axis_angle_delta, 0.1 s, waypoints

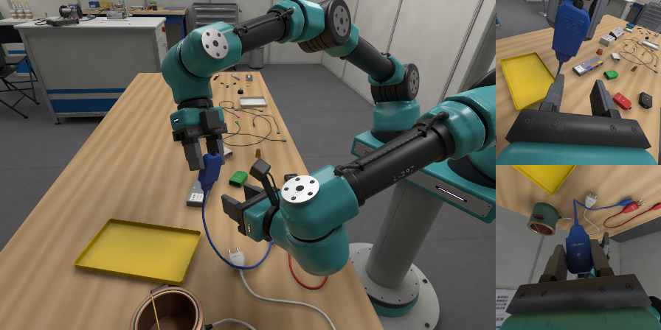R 837 -127 1018, 13 53 -84, -97 -12 -23, 40. L 808 -57 957, 9 -97 -21, -100 -9 -2, 45. Camera 1054 299 1324, -50 -67 -55, -81 59 2

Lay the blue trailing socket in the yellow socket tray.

right position: 5.0 -6.7 -0.2; rotation: -0.48 -0.77 0.42 30.7; gripper: 3.0
left position: 0.1 4.3 -0.5; rotation: 0.97 -0.23 -0.09 15.4
